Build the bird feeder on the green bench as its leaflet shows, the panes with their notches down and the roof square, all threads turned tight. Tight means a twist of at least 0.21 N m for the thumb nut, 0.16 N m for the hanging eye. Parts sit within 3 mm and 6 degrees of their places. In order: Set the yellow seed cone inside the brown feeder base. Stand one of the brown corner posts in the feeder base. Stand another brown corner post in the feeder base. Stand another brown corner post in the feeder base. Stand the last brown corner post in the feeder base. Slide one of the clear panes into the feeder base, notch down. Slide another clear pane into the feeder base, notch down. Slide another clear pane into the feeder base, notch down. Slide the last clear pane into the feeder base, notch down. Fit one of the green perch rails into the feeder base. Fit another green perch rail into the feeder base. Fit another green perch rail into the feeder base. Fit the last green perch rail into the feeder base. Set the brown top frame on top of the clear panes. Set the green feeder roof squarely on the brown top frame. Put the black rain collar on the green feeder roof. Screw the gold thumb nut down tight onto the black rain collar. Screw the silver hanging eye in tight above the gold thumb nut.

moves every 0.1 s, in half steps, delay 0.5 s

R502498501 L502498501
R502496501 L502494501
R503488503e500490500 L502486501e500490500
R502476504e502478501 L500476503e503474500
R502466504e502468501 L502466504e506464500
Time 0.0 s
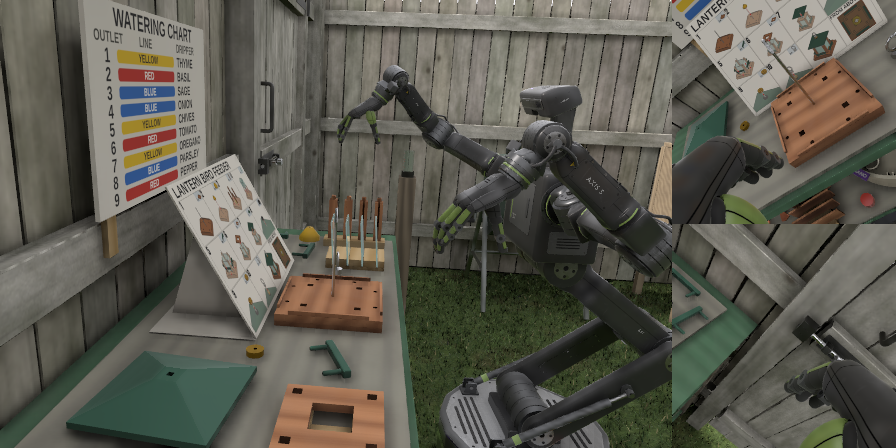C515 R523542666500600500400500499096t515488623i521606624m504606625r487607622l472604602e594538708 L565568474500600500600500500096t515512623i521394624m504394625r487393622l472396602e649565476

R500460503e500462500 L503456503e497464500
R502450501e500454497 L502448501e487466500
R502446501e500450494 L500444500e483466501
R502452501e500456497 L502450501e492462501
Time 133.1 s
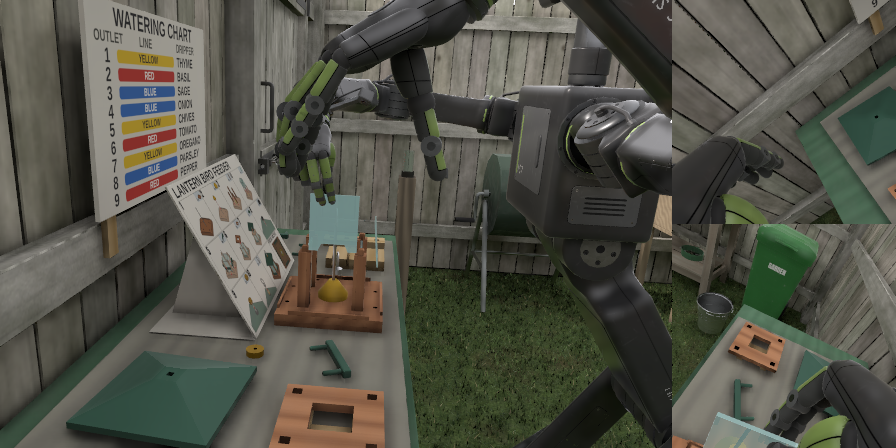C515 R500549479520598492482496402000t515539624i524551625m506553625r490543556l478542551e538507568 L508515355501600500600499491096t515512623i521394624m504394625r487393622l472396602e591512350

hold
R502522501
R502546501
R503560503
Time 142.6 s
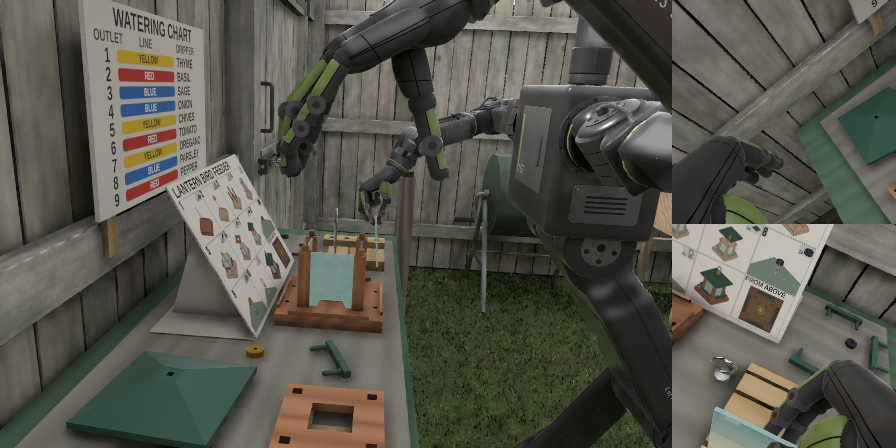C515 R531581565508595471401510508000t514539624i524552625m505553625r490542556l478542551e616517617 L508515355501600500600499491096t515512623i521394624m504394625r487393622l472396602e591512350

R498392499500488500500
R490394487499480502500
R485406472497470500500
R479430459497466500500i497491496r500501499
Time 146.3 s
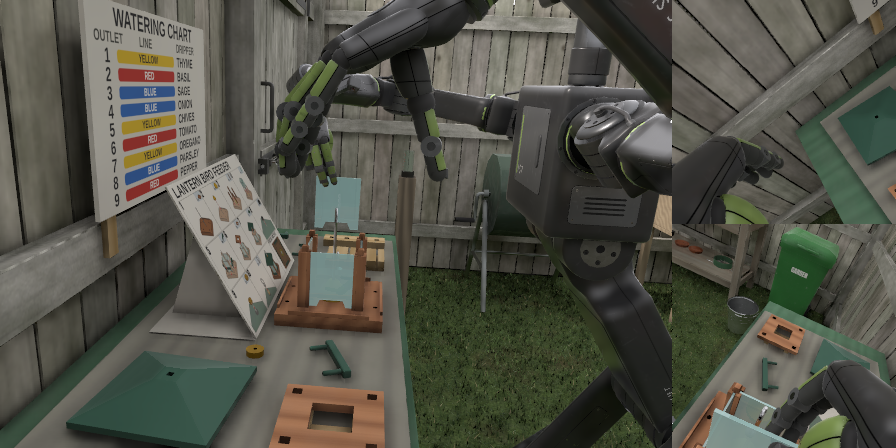C515 R501546506529596494491496401000t514539623i523552625m505553625r490543556l478542551e545505581 L508515355501600500600499491096t515512623i521394624m504394625r487393622l472396602e592512350

hold
R503498503
hold
hold
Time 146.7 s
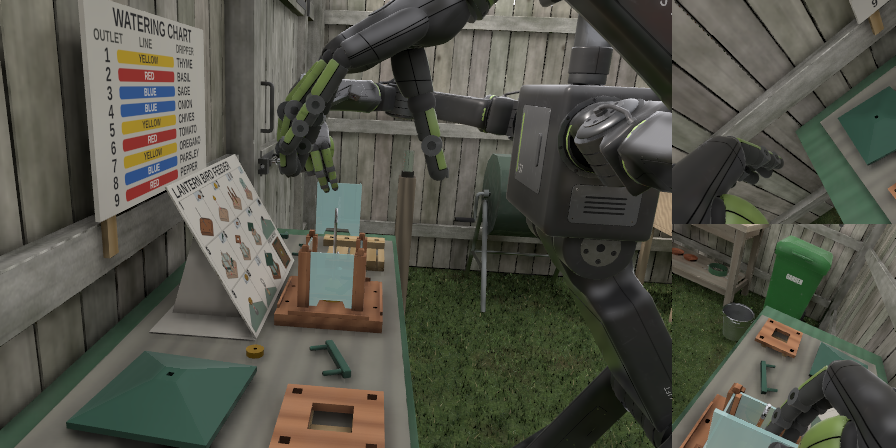C515 R502549505529595490490493401000t513539623i523552625m505553625r490543556l478542551e545507582 L508515355501600500600499491096t515512623i521394624m504394625r487393622l472396602e592511350

hold
hold
hold
R502496501498500499500
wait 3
R503500500
R503502500
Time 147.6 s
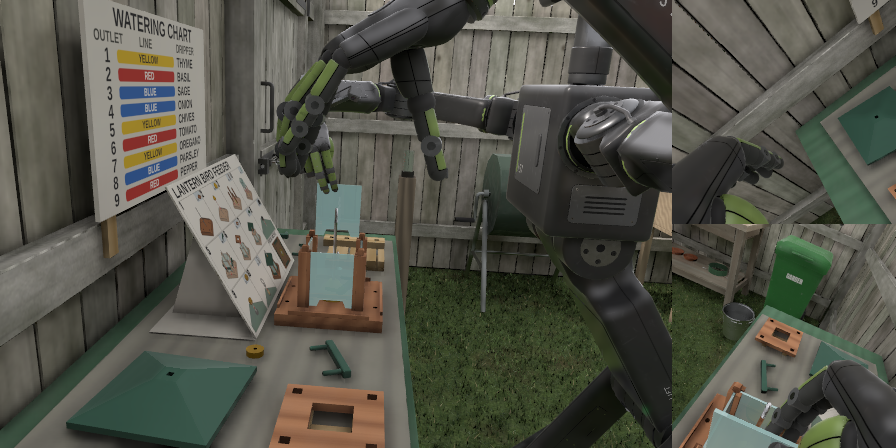C515 R502549506529595491490493401000t513539623i523552625m505553625r490543556l478542551e545508582 L508515355501600500600499491096t515512623i521394624m504394625r487393622l472396602e592511350

R504506501
R503508503
hold
hold
hold
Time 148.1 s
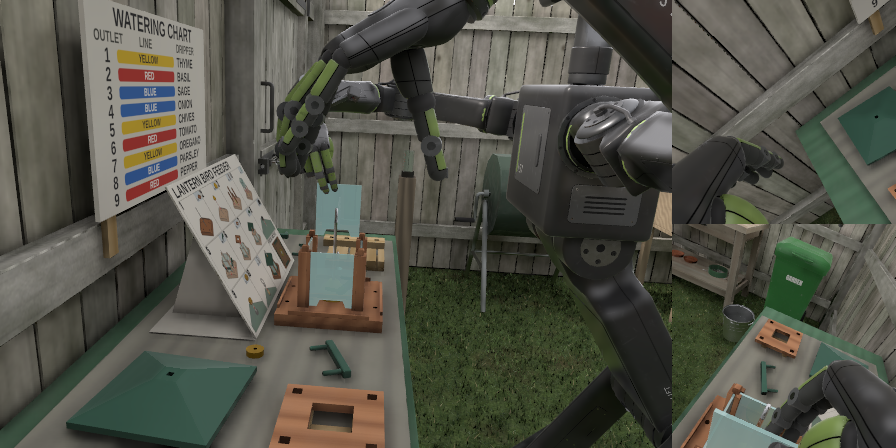C515 R502549505530595490490493401000t513539623i523552625m505553625r490543556l478542551e545508582 L508515355501600500600499491096t515512623i521394624m504394625r487393622l472396602e592511350

hold
hold
hold
hold
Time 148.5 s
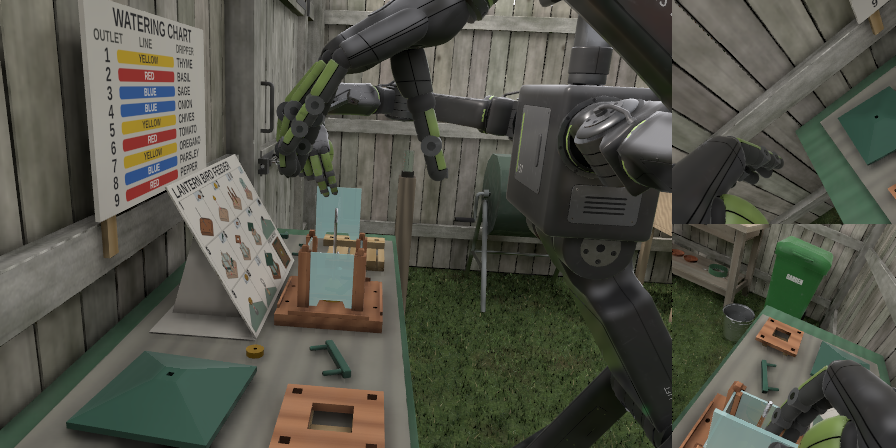C515 R502550505530595490490493401000t513539623i523552625m505553625r490543556l478542551e545509582 L508515355501600500600499491096t515512623i521394624m504394625r487393622l472396602e592511350

R505522504
R505546504
R503558503e498524499
R502558501
R502558501
R502558501500500503500
R503552500
R504544501
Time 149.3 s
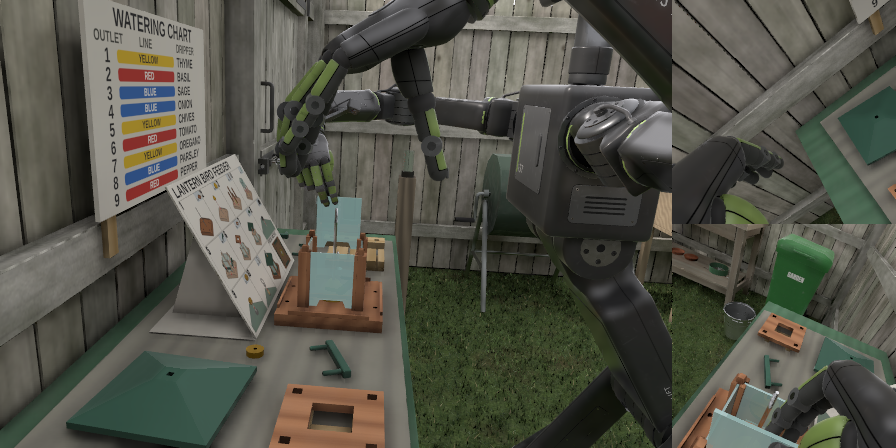C515 R502559505530595490490493401000t513539623i523552625m505553625r490543556l478542551e545512582 L508515355501600500600499491096t515512623i521394624m504394625r487393622l472396602e592511350

R503534503e497512495
R503524503t500513495i499493497m500493496
R502510501500500500500t500504499i500498499m500498499
Rt500499500i500501500m500501500
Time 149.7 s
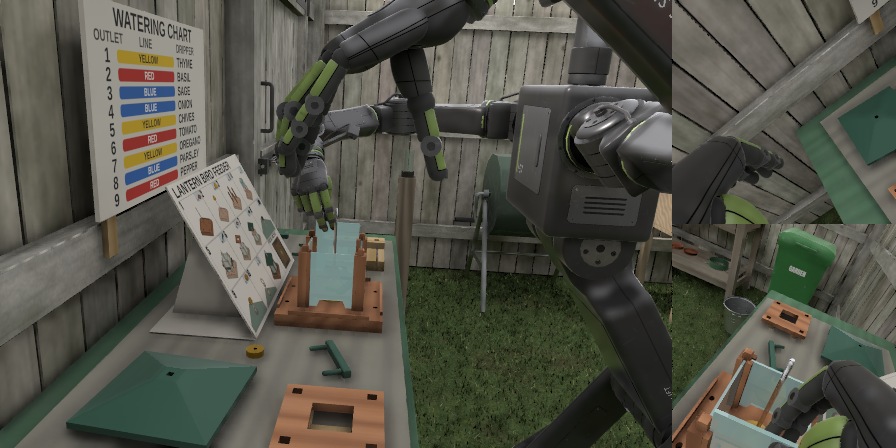C515 R502571505529595490490493401000t513539623i523552625m505553625r490543556l478542551e545519582 L508515355501600500600499491096t515512623i521394624m504394625r487393622l472396602e592512350

Rt500497500i500503500m500503500
Rt500495500i500505500m500505500
Ri499504500
Rt501498500i500504500m500504500r500499502l500499501
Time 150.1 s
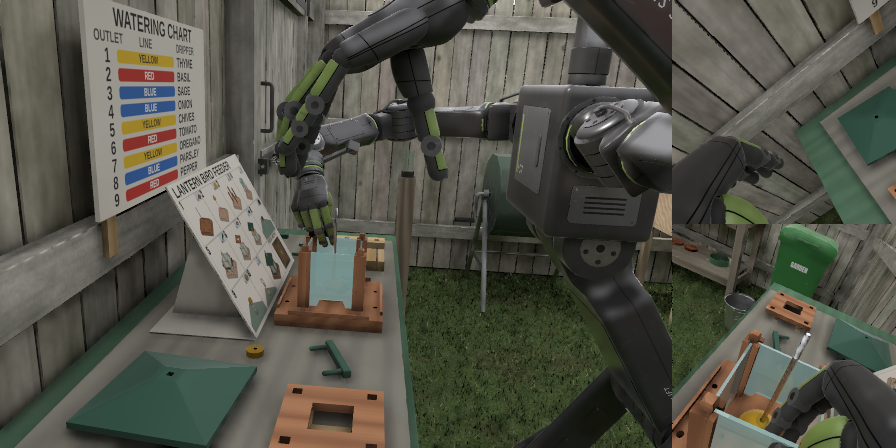C515 R502577505529595490490493401000t513539623i523552625m505553625r490543556l478542551e545521581 L508515355501600500600499491096t515512623i521394624m504394625r487393622l472396602e592512350

Ri500503500m501503500r500499504l501497503
Ri501502500r500497505l501498505
Rr500499506
Rt501499501l500500502
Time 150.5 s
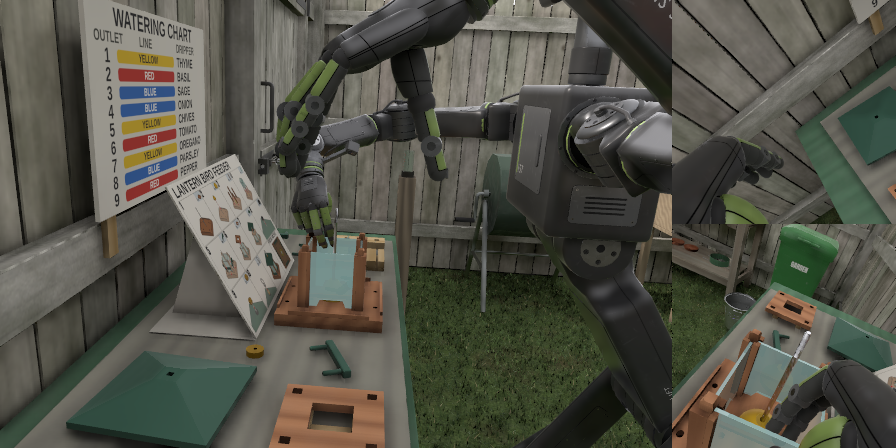C515 R502577505529595490490493401007t513535624i523557625m505557625r490543556l478542551e545521581 L508515355501600500600499491096t515512623i521394624m504394625r487393622l472396602e591512350

R502498504r500501503l500500502
Rr500500502
Rr500500502l500500502
hold
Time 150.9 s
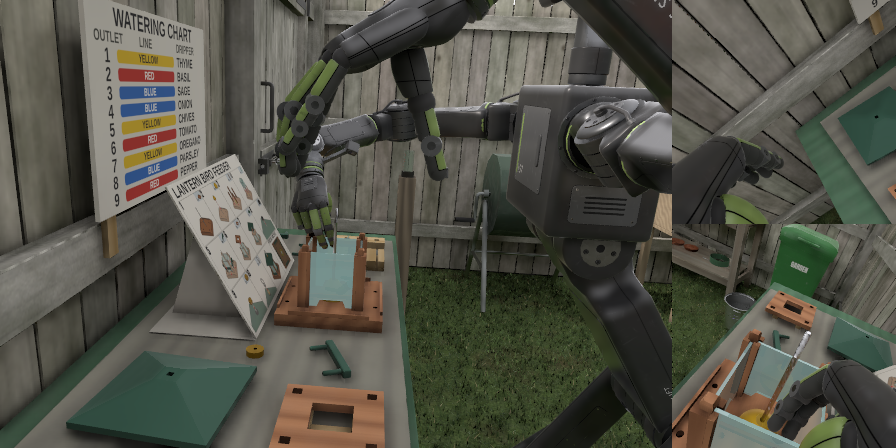C515 R502577505529595490490493401012t514534624i523560625m506561625r490540561l479539555e545521581 L508515355501600500600499491096t515512623i521394624m504394625r487393622l472396602e592512350

Rl501500502
hold
R502492501
R502470501
R502442501
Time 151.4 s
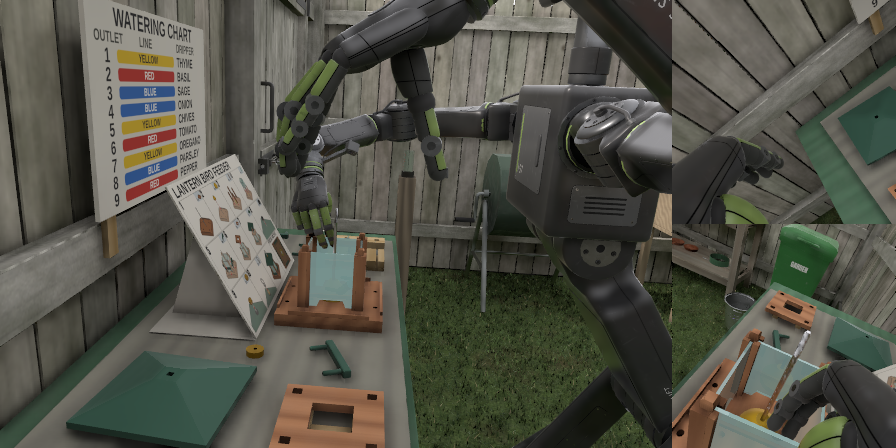C515 R502577505529595490490493401013t515533625i524560625m506561625r490541566l478539559e545521581 L508515355501600500600499491096t515512623i521394624m504394625r487393622l472396602e592512350

R503420503
R503414505500502500500t500494500i500506500m500506500e503456505
R499442523502514501500t500493500i500508500m500508500e516462521
R495484543506528502500t500494500
R493512555506536502500
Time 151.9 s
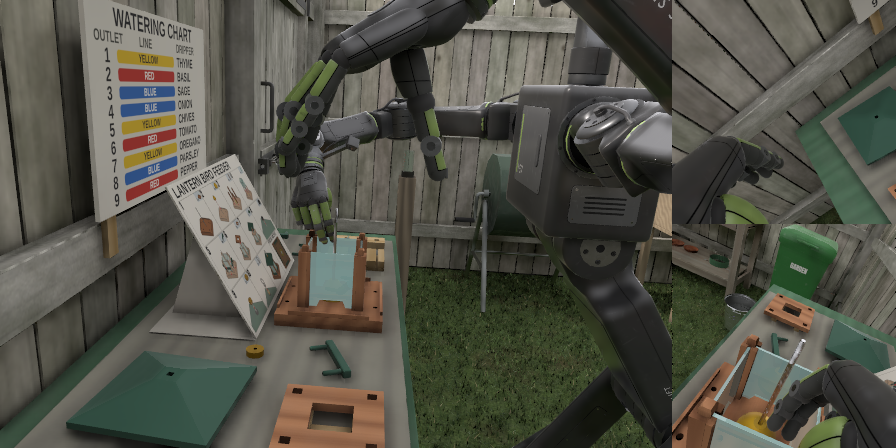C515 R502571505529595490490493401013t515533625i524560625m506561625r490541566l479539560e545518582 L508515355501600500600499491096t515512623i521394624m504394625r487393622l472396602e592512350

R492524559506538502500
R492528559507538504500
R493528555507536504500
R492526553507536504500e532492530
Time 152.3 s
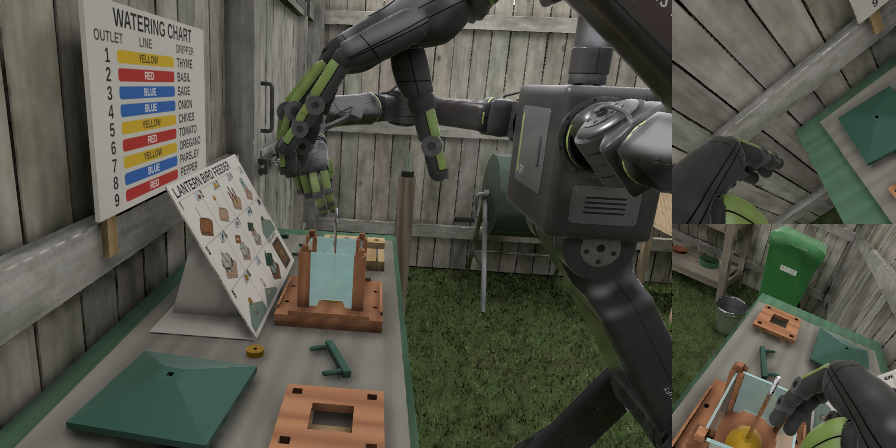C515 R501559508527596490482494402025t515527625i524566625m506567625r490541566l479539560e547512584 L508516355501600500600499491096t515512623i521394624m504394625r487393622l472396602e592511350

R492528556507538504500e532488527
R492528556507538504500e533488525
R492528556507536504500 Le494506500
R492528556507536504500
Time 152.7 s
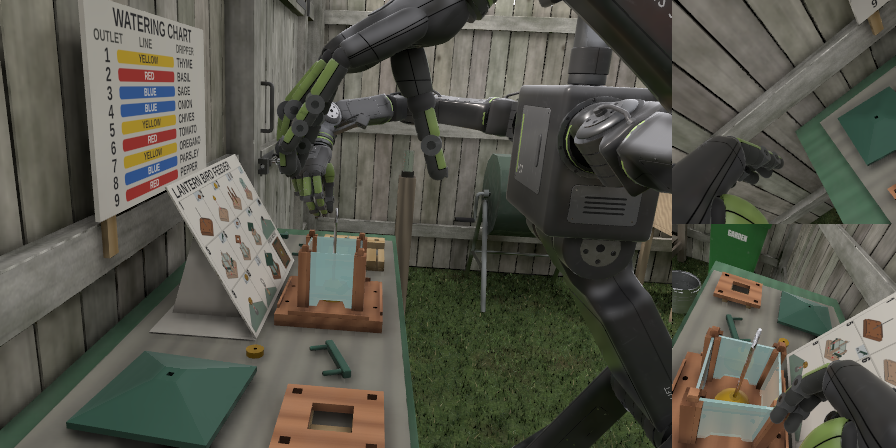C515 R499565521522597488456499410028t515526625i524568625m506569625r490541566l479539560e555511594 L508515355501600500600499491096t515512623i521394624m504394625r487393622l472396602e592512350

R492526556507536504500
R493528555506536502500
R493528555507538504500
R493528555507538504500
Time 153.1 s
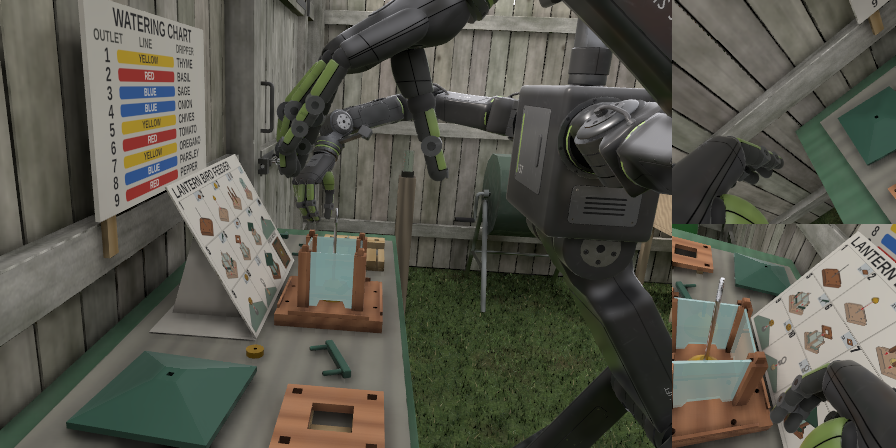C515 R496572534516598488430503429028t515526625i524568625m506569625r490541566l479539560e564509602 L508516355501600500600499491096t515512623i521394624m504394625r487393622l472396602e591512350

R492528553507538504500
R492528553507538504500
R492528553507536504500
R492528556506538502500e503506503
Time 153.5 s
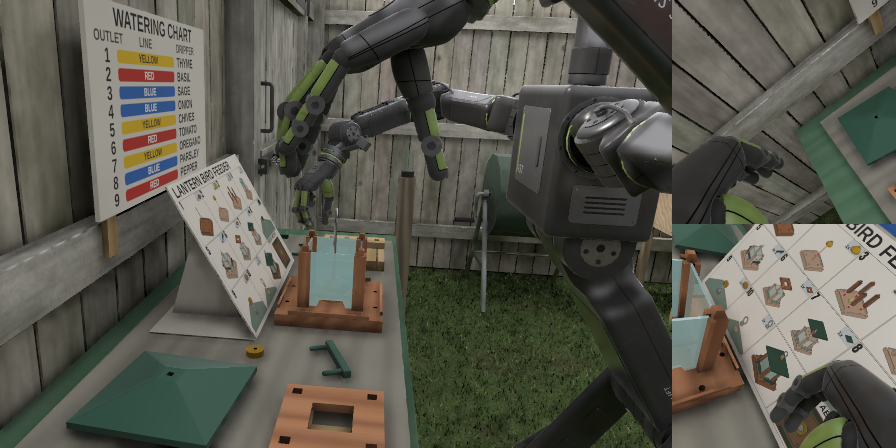C515 R494578544511599489415504448028t515526625i524568625m506569625r490541566l479539560e568508604 L508515355501600500600499491096t515512623i521394624m504394625r487393622l472396602e591512350

R492528556506538502500
R491528555507536504500
R492530553509536502500
R492522543506530502500
